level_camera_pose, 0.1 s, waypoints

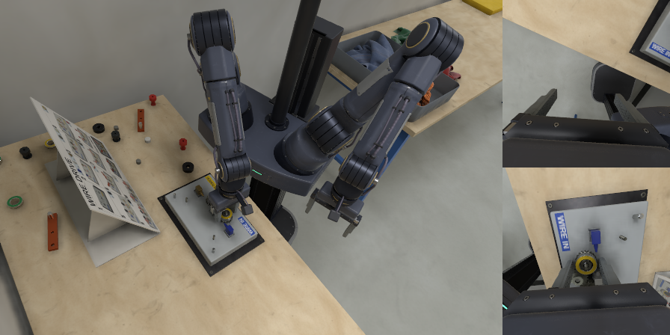R 52 878 541, 0 100 0, -80 0 -60, 48. L 334 796 491, 0 100 0, -83 0 56, 110. Base. Camera 1791, 11 77 63, 99 -15 0
R513720385500600500420500440048 L583699373500600500417500556110 B500500500

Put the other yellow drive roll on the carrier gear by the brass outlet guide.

R513714385500600500420500440048 B500500501
